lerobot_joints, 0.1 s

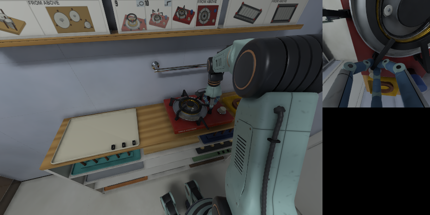R joints 31 17 92 -6 63 12, 391 -288 117, -12 -15 -98, 76 -65 0, 3, tips 0 -14 146, 7 4 144, -4 4 145. Torso joints 151. Base. Head -23 45. Camera 58 179 584, 65 -27 -71, -39 -92 0
{"j1.pos": 31.2, "j2.pos": 16.7, "j3.pos": 91.9, "j4.pos": -5.8, "j5.pos": 63.4, "j6.pos": 12.4, "grip.pos": 2, "thumb_x.pos": 0.0, "thumb_y.pos": -14.4, "thumb_z.pos": 146.3, "index_x.pos": 6.8, "index_y.pos": 4.3, "index_z.pos": 144.3, "middle_x.pos": -4.4, "middle_y.pos": 4.4, "middle_z.pos": 144.8, "t1.pos": 150.7, "forward.pos": 0.0, "left.pos": 0.0, "turn_left.pos": 0.0, "pan.pos": -22.7, "tilt.pos": 44.9}

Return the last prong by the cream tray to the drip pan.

{"j1.pos": 31.2, "j2.pos": 16.7, "j3.pos": 92.0, "j4.pos": -5.8, "j5.pos": 63.2, "j6.pos": 12.3, "grip.pos": 0, "thumb_x.pos": 0.0, "thumb_y.pos": -15.4, "thumb_z.pos": 146.3, "index_x.pos": 7.8, "index_y.pos": 4.3, "index_z.pos": 144.3, "middle_x.pos": -5.5, "middle_y.pos": 4.4, "middle_z.pos": 144.8, "t1.pos": 150.7, "forward.pos": 0.0, "left.pos": 0.0, "turn_left.pos": 0.0, "pan.pos": -22.5, "tilt.pos": 44.9}
